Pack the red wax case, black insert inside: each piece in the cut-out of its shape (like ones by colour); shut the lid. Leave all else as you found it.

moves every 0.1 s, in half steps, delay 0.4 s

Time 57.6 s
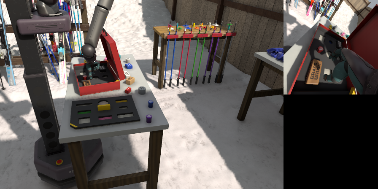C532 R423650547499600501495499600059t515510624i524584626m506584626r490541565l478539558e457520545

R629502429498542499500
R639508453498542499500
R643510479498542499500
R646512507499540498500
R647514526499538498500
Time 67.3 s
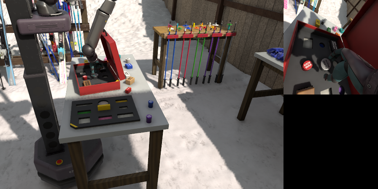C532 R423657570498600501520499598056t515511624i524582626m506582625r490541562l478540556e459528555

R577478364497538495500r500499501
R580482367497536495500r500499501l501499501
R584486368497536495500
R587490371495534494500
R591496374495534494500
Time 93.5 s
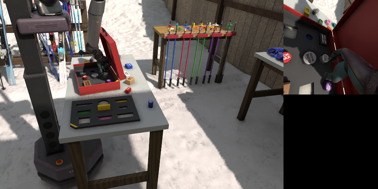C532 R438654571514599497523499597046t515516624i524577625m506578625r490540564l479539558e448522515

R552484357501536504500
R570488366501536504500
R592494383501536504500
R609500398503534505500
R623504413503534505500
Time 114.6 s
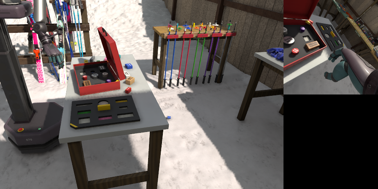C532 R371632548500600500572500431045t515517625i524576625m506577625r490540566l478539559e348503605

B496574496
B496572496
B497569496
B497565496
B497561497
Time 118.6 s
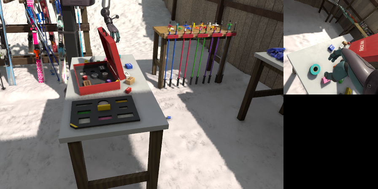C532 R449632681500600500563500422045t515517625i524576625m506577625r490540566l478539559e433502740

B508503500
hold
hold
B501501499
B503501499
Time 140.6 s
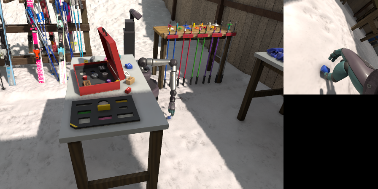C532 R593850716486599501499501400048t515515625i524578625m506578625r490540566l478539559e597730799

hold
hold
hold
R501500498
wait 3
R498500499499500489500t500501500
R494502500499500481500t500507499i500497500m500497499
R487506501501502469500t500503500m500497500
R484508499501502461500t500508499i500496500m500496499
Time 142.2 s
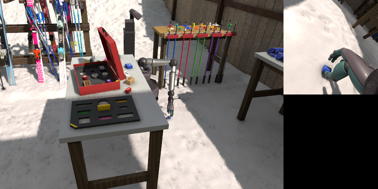C532 R592852715500600501497501400038t515521624i524575625m506575625r490540566l478539559e596729795

R479512502502500449500
R479512502502502449500
R481512501502502449500
R481512501502502449500
R481512501502502449500
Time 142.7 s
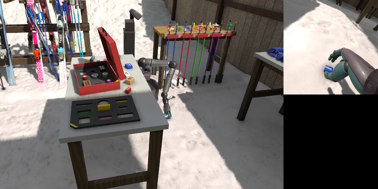C532 R589854715532595502497502400042t515519624i524575625m506576625r490540566l478539559e592727776

R483510501502502457500
R487508501501500469500e475546464
R494504500499500481500
hold
hold
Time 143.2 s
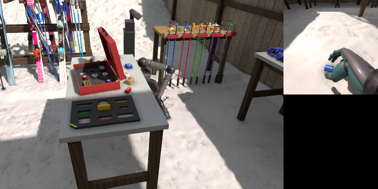C532 R587856715561579502497505400041t515519624i524575625m506575625r490540566l478539559e585734759

R498498499501500498500
hold
hold
R500498500
hold
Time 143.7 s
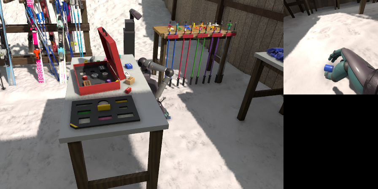C532 R586857715569573502498505400041t515519624i524575625m506575625r490540566l478539559e582740755

hold
R500512500
R500526500
R500538500501500498500
R500540500
R500530500
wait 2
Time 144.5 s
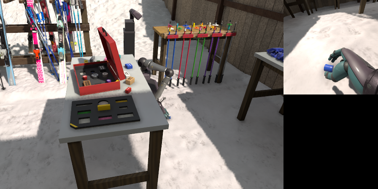C532 R586858715569572502498505400041t515519624i524575625m506575625r490540566l478539559e581742754

Rm500501501
hold
R499502502500498500500
Rm499502501
hold
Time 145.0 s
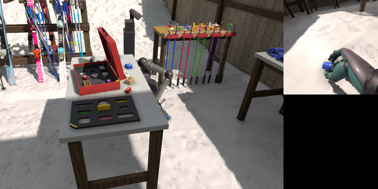C532 R586863715570572502498505400041t515519624i524575625m507574624r490540566l478539559e580747754

Rt500505500i500495500m499497501
R500500500m500496501
Ri500495500
Rt500504500i500495500m500495500
R499498502t500504500i500495500m499495500
Ri500495500m499495500
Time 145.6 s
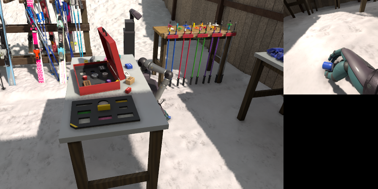C532 R586863715570572502498504400038t515521624i524573625m507574625r490540566l478539559e580747754

Rt500504500i500495500m500495500
Rt500500499i500499500m500499500
Rt501508498i499497499m500497499
Rt501515496i499495498m499495498r500500497l501500497
Ri499494498
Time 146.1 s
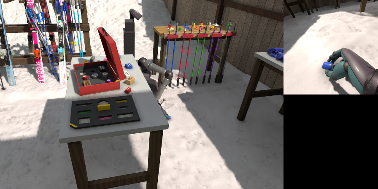C532 R586863715570572503499505400027t515525624i524567625m506567625r490540566l478539559e580747754

Rt501514497i499493498m500494498
Rr500500497l501501498
Rl500500498
Rr500500497l500500498
R501496498r500500497l500500498
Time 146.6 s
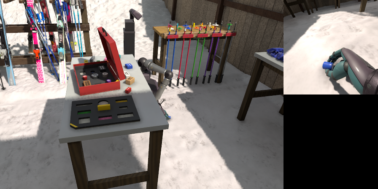C532 R586863715570572503499505400024t515527624i524566625m506566625r490540564l479539557e580746754

R501482498
R501466496499498502500r500501497l500501498
R505450489495492511500
R507444481492482521500e524440526
R514446475487476530500m499493497r499501499l500501499
R513454470486470533500
R515460469484470535500
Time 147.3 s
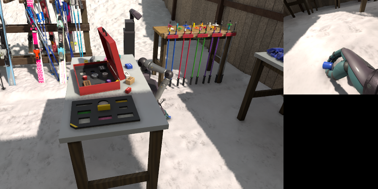C532 R586862715570572503499505400024t515527624i523566625m507566625r491540559l479540553e580745753

R514464467483468537500m500494498r500501499
R518464468483468537500
R516464467483468537500
R517464470483470537500
R515464469483470537500
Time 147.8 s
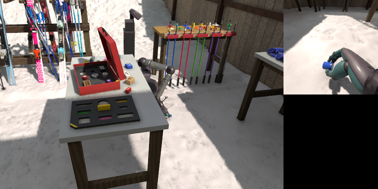C532 R587853711556583506513499401024t515527624i523566625m506566625r490542557l478542551e585735759

R515464469483470537500
R515466469485470537500e513474535
R517466470485468537500
R517466470485468537500
R517466470484468535500
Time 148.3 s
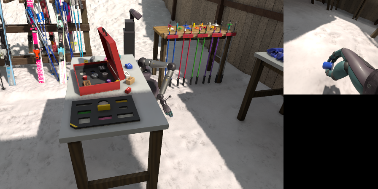C532 R589847705535593506532495405024t515527624i523566625m506566625r490542556l478542551e588727766

R515468469484470535500
R514472475485474531500
R511476478488478526500
hold
hold
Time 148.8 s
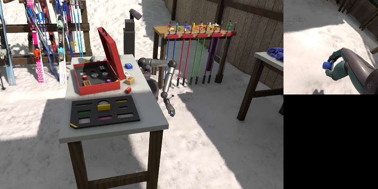C532 R592841699508600501553496416024t515527624i523566625m506566625r490542556l478542551e590723771

hold
hold
hold
hold
hold
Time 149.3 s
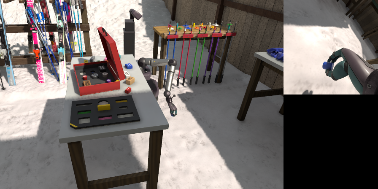C532 R593837695493600494565500424024t515527624i523566625m506566625r490542556l478542551e591720773

R500496500
R500492500e503498505
R500484500e503492505
R500476500e501480502
R500468500e500470500
R500460500e500460500
R500450500e500450500
R500440500t500513497r500501500e500442500
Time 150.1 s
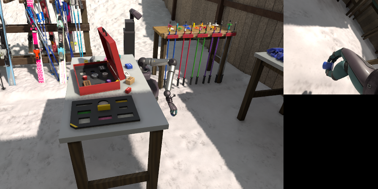C532 R593836695493600494565500424024t515527624i523566625m506566625r490542556l478542551e591719774

R500432500e500434500
R500424500e498426499
R500426500e498428499
R500432500e500432500
R499434502e500436500
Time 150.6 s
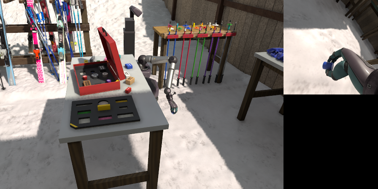C532 R593829695493600494565500424024t515527624i523566625m506566625r490543556l478542551e591712774

R498436501e500438500
R499436502e500438500
R500436500e500438500
R500436500e500438500
R500438500e500440500
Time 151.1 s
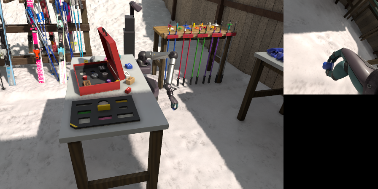C532 R593815695493600494565500424024t515527624i523565625m506566625r490543556l478542551e591699774

R498440499e500442500
R498442499e500444500
R498442499e500444500
R500442500e500444500
R500442500e500442500
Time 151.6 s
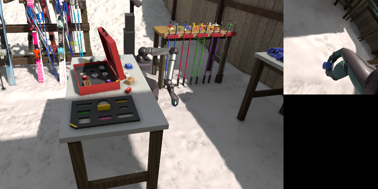C532 R593803695493600494565500424024t515527624i523565625m506566625r490543556l478542551e591687774

R500442500e500442500
R499442502e500442500
R499442502e500442500
R499442502e500442500
R500440500e500444500
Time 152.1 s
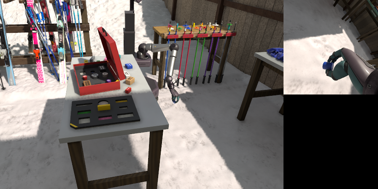C532 R593792695493600494565500424024t515527624i523565625m506566625r490543556l478542551e591676774

R498442499e500444500
R498442499e500444500
R500442500e500444500
R500442500e500444500
R500442500e500444500
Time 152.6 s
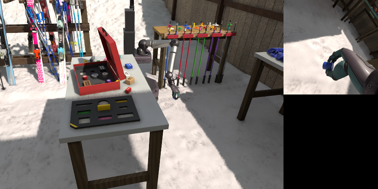C532 R593783695493600494565500424024t515527624i523565625m506566625r490543556l478542551e591665774

R499444502e500446500
R498446501e500446500
R498444501e500446500
R498444499e500446500
R500442500e500444500
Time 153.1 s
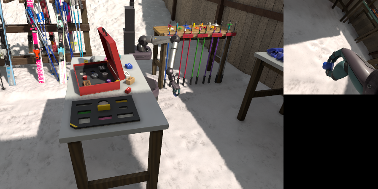C532 R593772695493600494565500424024t515527624i523565625m506566625r490543556l478542551e590655774

R500442500e500444500
R500442500e500444500
R499442502e500444500
R499442502e500444500
R498444501e500444500
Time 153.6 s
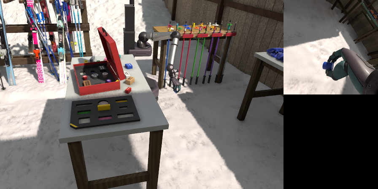C532 R593761695493600494565500424024t515527624i523565625m506566625r490543556l478542551e590645774

R498444499e500446500
R498446499e500448500
R498446499e500448500
R500448500e500450500
R500452500e502454501
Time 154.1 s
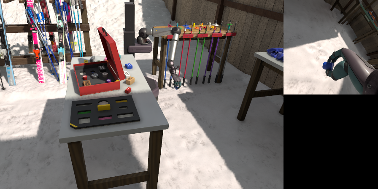C532 R593751695493600494565500424024t515527624i523565625m506566625r490543556l478542551e590634774

R499458502e502460501
R499466502e502468501
R499476502
hold
hold
